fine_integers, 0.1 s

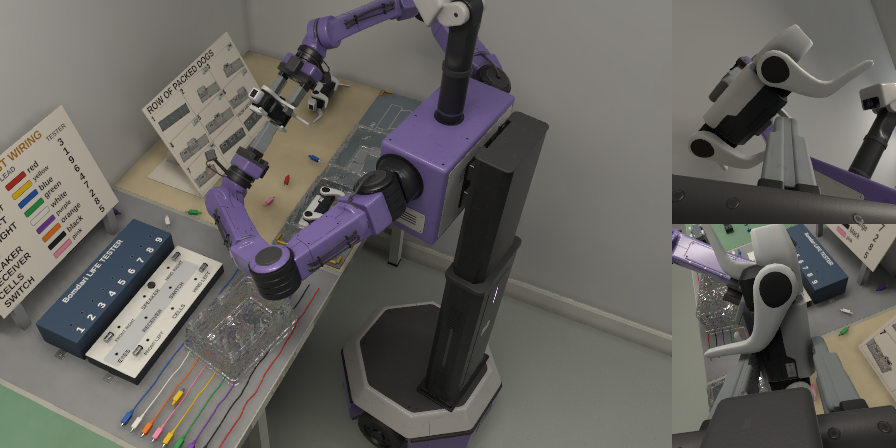R 443 137 341, 5 82 -57, 100 -6 0, 51. L 411 211 330, -4 -82 58, -81 36 45, 0. Base. Camera -474 1182 1411, 39 -55 -74, -81 -59 2
44298,13739,34144,-16977,-15925,-8898,5120,41095,21114,33026,8595,-4886,8550,0,0,0,0

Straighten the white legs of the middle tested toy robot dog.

44284,13692,34187,-16965,-15903,-8902,4117,40489,20158,33138,8544,-5162,9143,0,3,1,-1
